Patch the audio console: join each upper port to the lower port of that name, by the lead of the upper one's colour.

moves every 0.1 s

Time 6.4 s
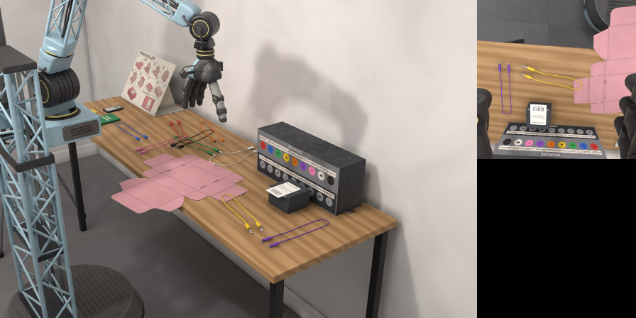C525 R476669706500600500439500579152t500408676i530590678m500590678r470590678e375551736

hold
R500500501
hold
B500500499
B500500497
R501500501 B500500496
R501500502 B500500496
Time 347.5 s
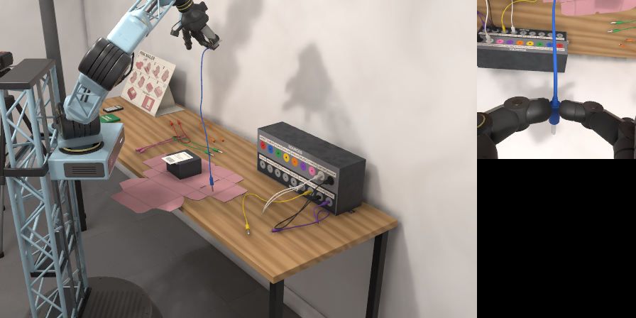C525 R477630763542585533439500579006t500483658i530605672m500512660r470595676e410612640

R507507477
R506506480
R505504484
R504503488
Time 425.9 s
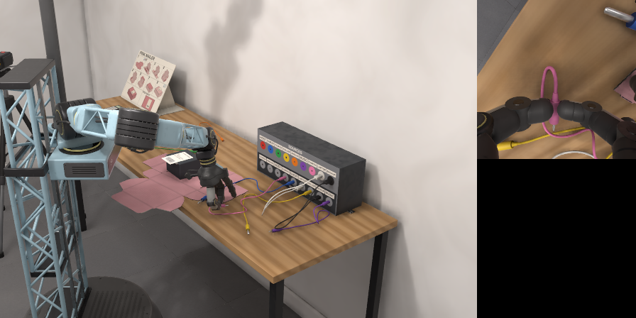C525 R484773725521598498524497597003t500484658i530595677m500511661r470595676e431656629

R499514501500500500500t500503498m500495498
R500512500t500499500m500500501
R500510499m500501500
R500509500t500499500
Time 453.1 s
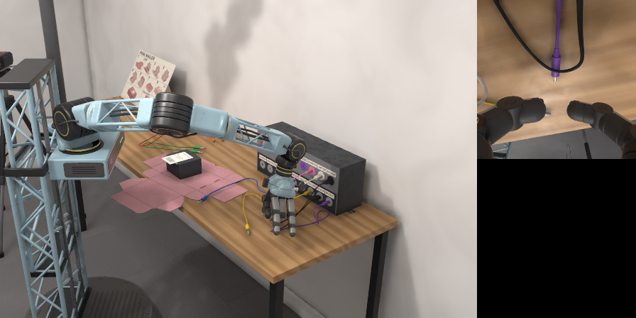C525 R531769689476596486533495406022t500476658i530625657m500522660r470624657e454654652

R499525500e504513500
R502519501e505511502
R504512502e504509502
R507507503
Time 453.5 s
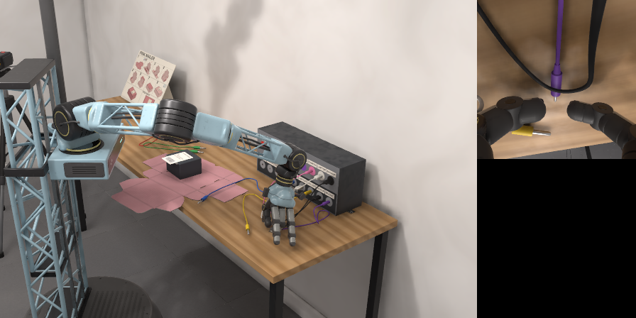C525 R531777689475596486533495406022t500476658i530625657m500522660r470624657e456659652

R510503504
R513501504
R513500504
R512500504
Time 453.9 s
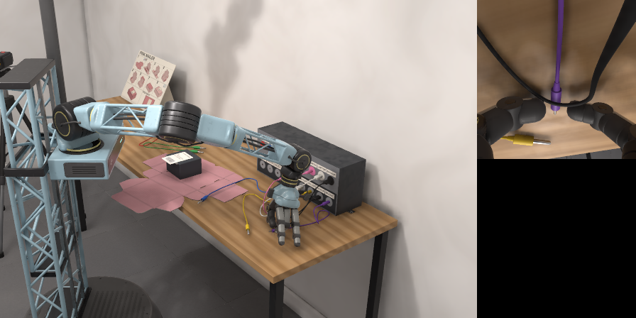C525 R536778691475596486533495406022t500476658i530625657m500522660r470624657e459661656

R512501505
R510502504
R507503503
R504503501
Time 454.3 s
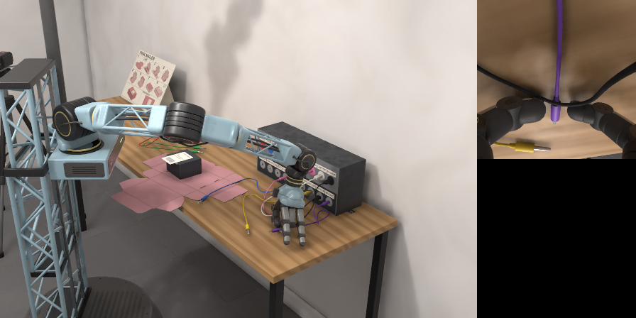C525 R540779692475596486533495406023t500476658i530625657m500522660r470624657e462663659

R501503500e500506498
R500502500e499503498
Re499503498
hold
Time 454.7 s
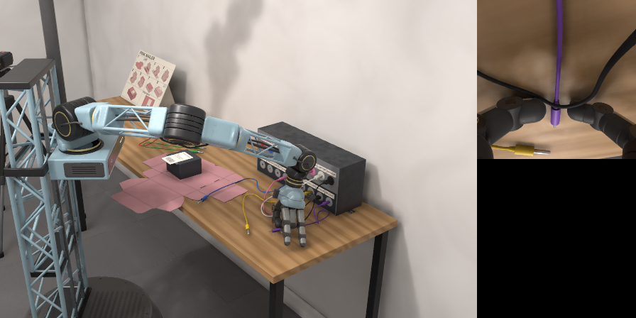C525 R540780692476596486533495406022t500476658i530625657m500522660r470624657e462665659

hold
R500496500
R501491500
R503483501t500499501
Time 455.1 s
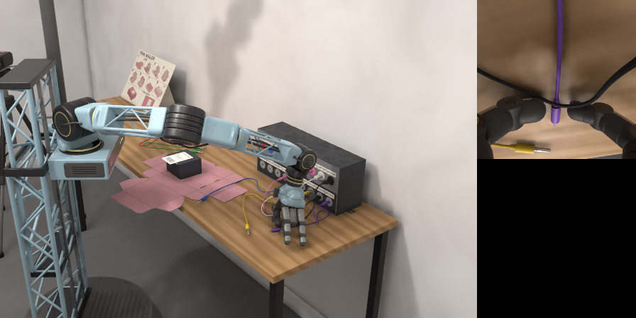C525 R541778693476596486533494406022t500476658i530625657m500522660r470624657e462664659

R504477502
R506472503
R507471502e499488503
R507476502
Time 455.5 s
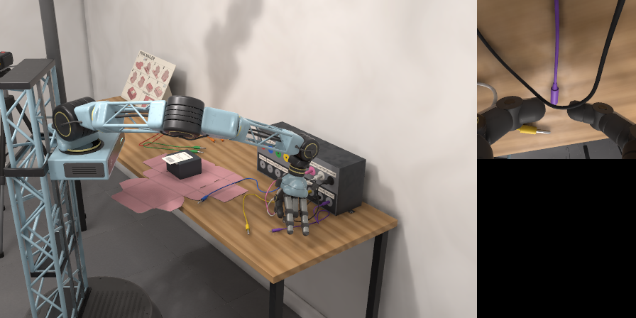C525 R543767693476596486533494406023t500476658i530625657m500522660r470624657e461658660

R504485501t500501500
R502493501
hold
hold
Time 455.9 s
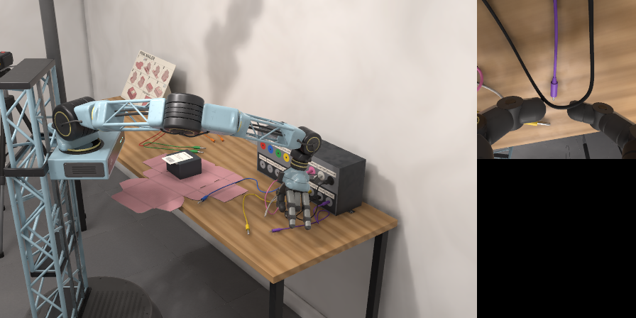C525 R544763694476596486533494406022t500476658i530625657m500522660r470624657e461656661

hold
R497505499
R495510498
R492518497
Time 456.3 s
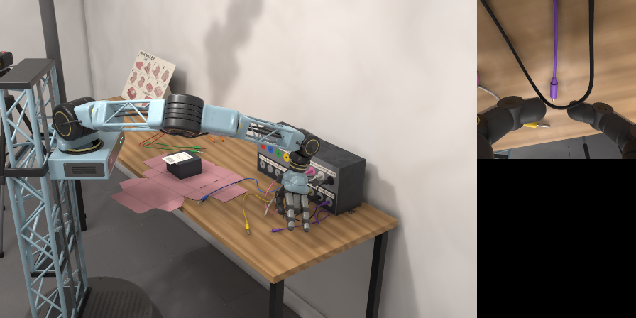C525 R543766693475596486533494406022t500476658i530625657m500522660r470624657e461657660

R492523497e498511493
R493525498e499514494
R497523499e501514497
R499518501
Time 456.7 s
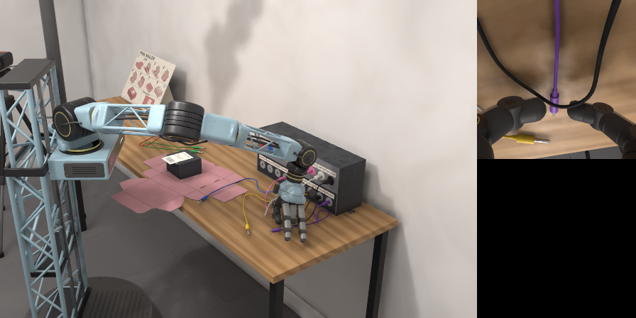C525 R541776692475596486533495406022t500476658i530625657m500522660r470624657e461662658

R500514501t500499499
R499510500
R500506500
R500503500
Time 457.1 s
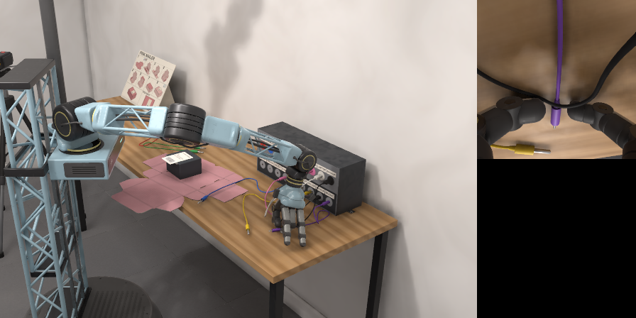C525 R540780692475596486533495406023t500476657i530625657m500522660r470624657e462664659

Rt500500501
hold
hold
R499499499
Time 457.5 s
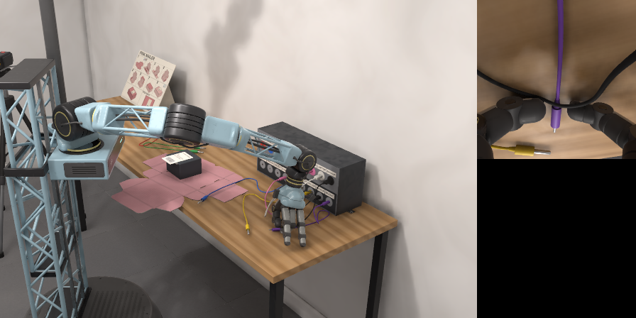C525 R540780693475596486533495406023t500476658i530625657m500522660r470624657e462664659

R498498499
R497497498500501500500
R497498499
R498500499500501500500
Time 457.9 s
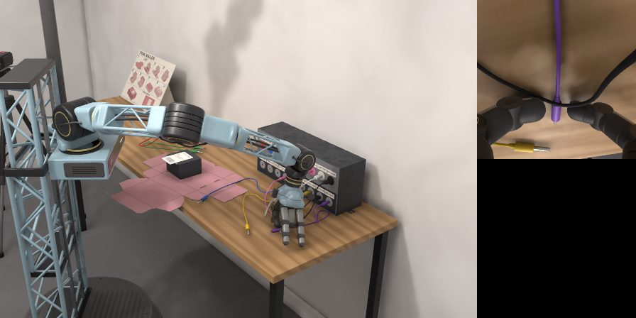C525 R539779692475596486532495406023t500476658i530625657m500522660r470624657e461663658

R499501500
hold
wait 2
R501500501
R502499501t500502500m500498500
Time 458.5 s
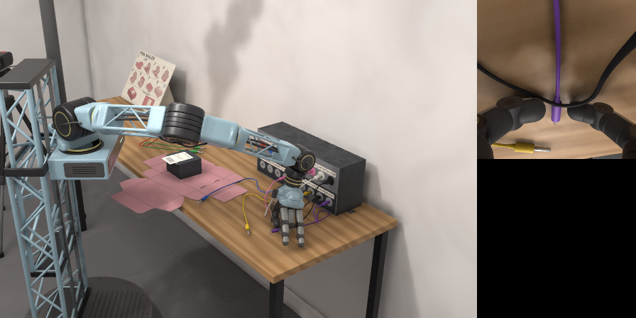C525 R539779692475596486532495405023t500476658i530625657m500522660r470624657e461663658

R503499501t500505500m500495500
R503499500
Rt500505500m500495500
R501501500t500504499m500494499
